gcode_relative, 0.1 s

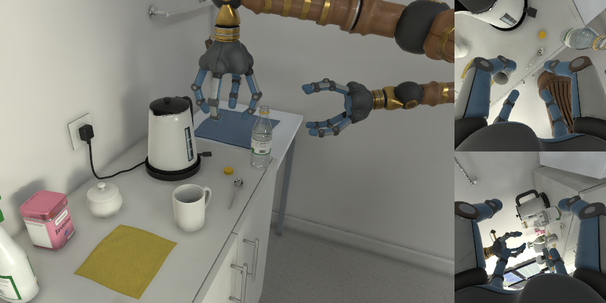R 796 144 197, 47 86 -22, -82 33 -47, 152, tips 0 -85 179, 86 0 179, 0 86 179, -86 0 179. L 749 454 258, -1 0 -100, 72 -69 -1, 84, tips 0 52 179, 52 0 179, 0 -52 179, -52 0 179. Camera 0 777 619, 79 -35 -51, -39 -92 3

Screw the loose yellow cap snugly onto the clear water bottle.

T1 G91 G1 X0.5 Y5.4 Z-10.6 A1.2 B-3.0 C2.7 S151.8
T2 G91 G1 X15.6 Y-8.7 Z-8.2 A-0.1 B0.1 C1.7 S84.7
